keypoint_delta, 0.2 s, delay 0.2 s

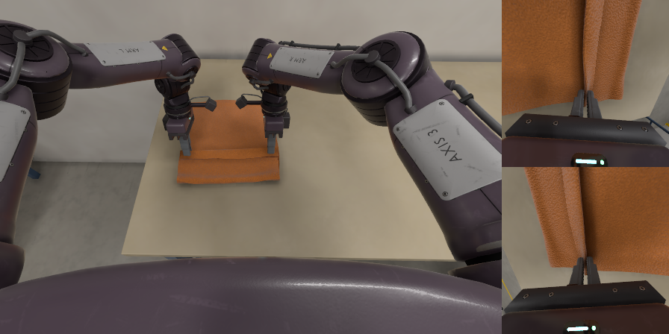R 61 600 406, 0 94 -34, 0 34 94, 6. L -190 600 398, 0 94 -34, 0 -34 -94, 6. Base. Head 0 60. Camera 830, 0 87 49, 100 0 0

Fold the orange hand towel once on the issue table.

R501499498501499495501502504 L500500498499499496499502504 B500500500 E499500
